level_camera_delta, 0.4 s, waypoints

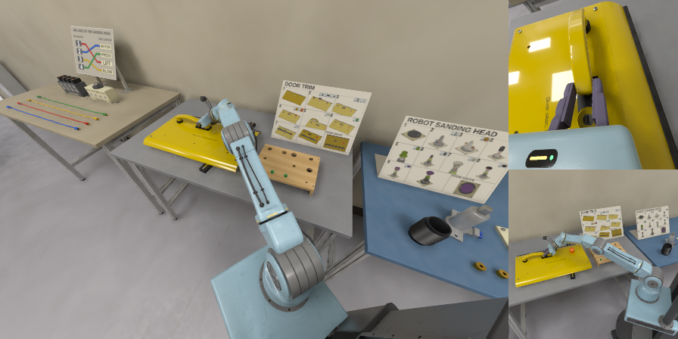R -293 505 844, -80 50 32, 37 0 93, 25. Head -30 47. Camera 595, 0 73 68, 100 0 0

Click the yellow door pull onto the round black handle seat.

R500500501500500500511
